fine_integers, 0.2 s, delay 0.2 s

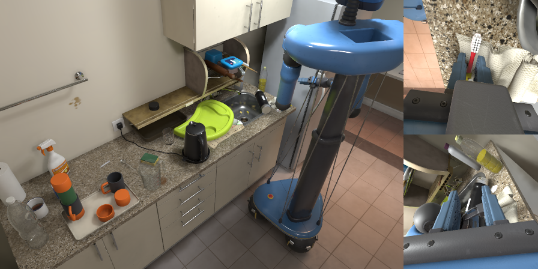R 473 -113 1085, 71 65 -26, 33 -64 -69, 36. L 437 13 877, 1 -5 -100, 94 33 0, 18. Base. Camera -1227 977 2167, 75 -15 -65, -20 -98 0
47282,-11302,108509,-19873,554,-10986,3613,43737,1307,87707,17912,25323,-481,1761,0,0,0

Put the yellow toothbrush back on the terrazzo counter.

47327,-11278,108511,-19876,557,-10981,3613,43958,2072,92324,17713,24783,298,1807,-23,-2,-1
